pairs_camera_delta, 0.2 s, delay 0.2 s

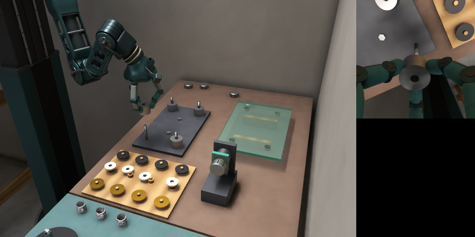R -109 -42 1018, 4 86 50, -99 11 -11, 32, tips 0 -25 152, 20 12 152, -22 13 152. Base. Camera 619, -3 -86 -51

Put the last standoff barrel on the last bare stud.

position x=-1 y=+38 z=+21 grip=-15 thumb thumb_x=+0 thumb_y=+15 thumb_z=-7 index index_x=-18 index_y=-14 index_z=-10 middle middle_x=+18 middle_y=-14 middle_z=-10 | base forward=+0 left=+0 turn_left=+0.0
